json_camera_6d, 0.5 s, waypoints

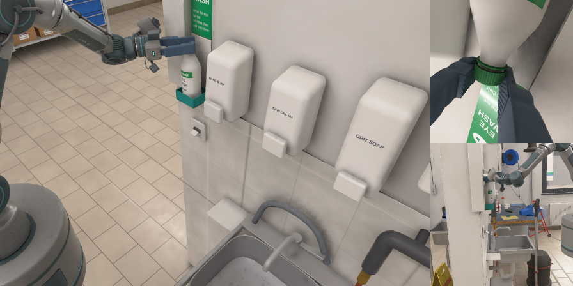R -76 -326 1055, 98 -14 14, -20 -63 75, 32. Camera 1950, 2 -77 -64
{"arm": {"position": [-0.076, -0.326, 1.055], "rotation": [0.019, 0.767, 0.641, -0.195, -0.626, 0.755], "gripper": 0.032}}

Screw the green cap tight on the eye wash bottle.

{"arm": {"position": [-0.076, -0.313, 1.067], "rotation": [-0.009, 0.759, 0.651, -0.065, -0.650, 0.757], "gripper": 0.001}}
